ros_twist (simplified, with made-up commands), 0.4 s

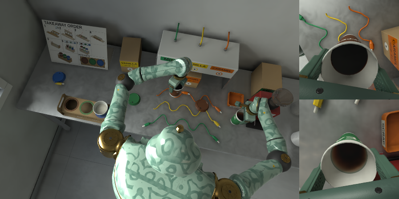R 548 -336 106, 0 1 -100, 97 24 0, 76. L 498 100 263, -1 1 -100, 96 -29 -1, 76. Base. Camera -15 50 1277, 34 14 -93, 40 -91 1

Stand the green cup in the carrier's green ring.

right_twist: {linear: {x: -0.032, y: 0.070, z: 0.126}, angular: {x: 0.00, y: 0.01, z: -0.04}}
right_gripper: {position: 0.072}
left_twist: {linear: {x: 0.000, y: 0.000, z: 0.000}, angular: {x: 0.00, y: 0.00, z: 0.00}}
left_gripper: {position: 0.073}
cmd_vel: {linear: {x: 0.000, y: 0.000}, angular: {z: 0.000}}
